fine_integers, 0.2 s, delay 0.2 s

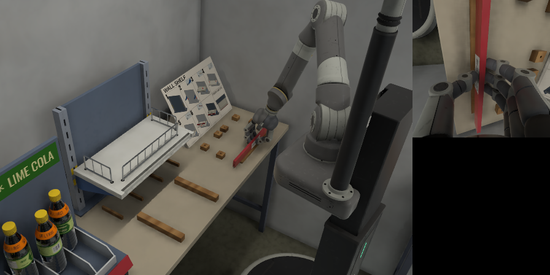R 477 -238 44, 30 5 -95, 94 14 31, 9, tips 0 -18 176, 30 15 178, 0 14 178, -30 15 178. Base. Camera -325 1100 1159, 51 -63 -59, -76 -65 3
47715,-23826,4366,19042,22135,3477,887,0,-1781,17642,3035,1459,17812,0,1436,17834,-3034,1494,17823,0,0,0

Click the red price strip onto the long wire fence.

47798,-23834,4925,19028,22130,3491,0,0,-737,17266,3034,1131,17644,0,925,17629,-3034,1159,17654,18,-1,-1
